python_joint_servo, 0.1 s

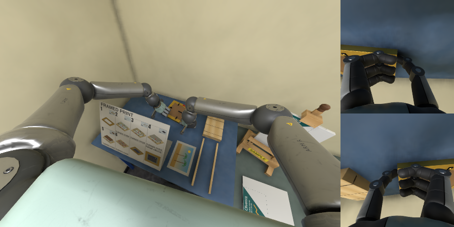R joints 76 6 -106 77 -68 -32 89, 574 -5 20, 36 -9 -93, 30 95 3, 0, tips 0 -5 146, 23 11 109, 0 11 109, -23 11 108. L joints 76 39 -105 82 -43 -15 21, 644 213 21, 36 -14 -92, 31 95 -2, 0, tips 0 6 147, 23 -11 108, 0 -11 108, -23 -11 108. Torso joints 851. Base. Head 15 52. Camera 124 20 711, 59 16 -79, 25 -97 0
right.servo_j([1.319, 0.096, -1.842, 1.346, -1.191, -0.559, 1.545])
right.gripper.move(0.000)
right.move_thumb(0.000, -0.005, 0.146)
right.move_index(0.023, 0.011, 0.109)
right.move_middle(0.000, 0.011, 0.109)
right.move_ring(-0.023, 0.011, 0.108)
left.servo_j([1.329, 0.686, -1.832, 1.435, -0.757, -0.262, 0.362])
left.gripper.move(0.000)
left.move_thumb(0.000, 0.006, 0.147)
left.move_index(0.023, -0.011, 0.108)
left.move_middle(0.000, -0.011, 0.108)
left.move_ring(-0.023, -0.011, 0.108)
torso.move(0.851)
base.move(0.000, 0.000, 0.000)
head.move(0.257, 0.910)

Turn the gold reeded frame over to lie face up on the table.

right.servo_j([1.312, 0.083, -1.844, 1.316, -1.167, -0.548, 1.524])
right.move_thumb(0.000, -0.001, 0.146)
right.move_ring(-0.023, 0.011, 0.109)
left.servo_j([1.340, 0.668, -1.857, 1.427, -0.746, -0.244, 0.375])
left.move_thumb(0.000, -0.001, 0.145)
left.move_ring(-0.023, -0.011, 0.109)
torso.move(0.850)
head.move(0.255, 0.909)
